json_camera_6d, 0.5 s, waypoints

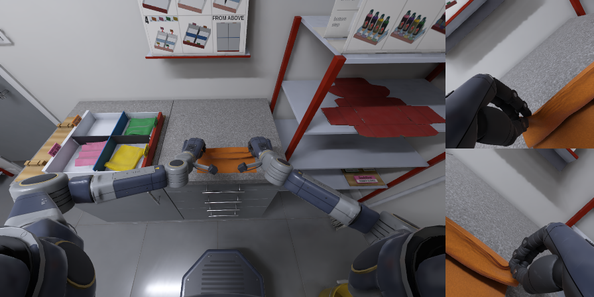R 130 10 721, -5 23 97, -12 -97 23, 0, tips 17 47 122, 23 52 124, 7 54 124, -10 43 56, -22 42 51. L -93 16 717, 7 24 97, -13 96 -23, 0, tips 15 -45 123, 24 -54 126, 5 -47 123, -10 -43 56, -22 -42 51. Base. Head 0 52. Camera 638, 0 -61 -79
{"right": {"position": [0.130, 0.010, 0.721], "rotation": [-0.991, 0.105, -0.077, -0.120, -0.966, 0.227], "gripper": 0.000, "thumb": [0.017, 0.047, 0.122], "index": [0.023, 0.052, 0.124], "middle": [0.007, 0.054, 0.124], "ring": [-0.010, 0.043, 0.056], "little": [-0.022, 0.042, 0.051]}, "left": {"position": [-0.093, 0.016, 0.717], "rotation": [0.989, 0.114, -0.095, -0.133, 0.964, -0.229], "gripper": 0.000, "thumb": [0.015, -0.045, 0.123], "index": [0.024, -0.054, 0.126], "middle": [0.005, -0.047, 0.123], "ring": [-0.010, -0.043, 0.056], "little": [-0.022, -0.042, 0.051]}, "base": [0.000, 0.000, 0.000], "head": [0.000, 0.908]}

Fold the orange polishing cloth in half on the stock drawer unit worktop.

{"right": {"position": [0.130, 0.027, 0.721], "rotation": [-0.991, 0.107, -0.078, -0.120, -0.972, 0.203], "gripper": 0.000, "thumb": [0.017, 0.057, 0.117], "index": [0.022, 0.047, 0.122], "middle": [0.006, 0.045, 0.120], "ring": [-0.011, 0.043, 0.056], "little": [-0.022, 0.042, 0.051]}, "left": {"position": [-0.093, 0.032, 0.717], "rotation": [0.988, 0.123, -0.097, -0.141, 0.968, -0.206], "gripper": 0.000, "thumb": [0.017, -0.059, 0.117], "index": [0.021, -0.043, 0.121], "middle": [0.006, -0.044, 0.121], "ring": [-0.010, -0.043, 0.056], "little": [-0.022, -0.042, 0.051]}, "base": [0.000, 0.000, 0.000], "head": [-0.001, 0.907]}
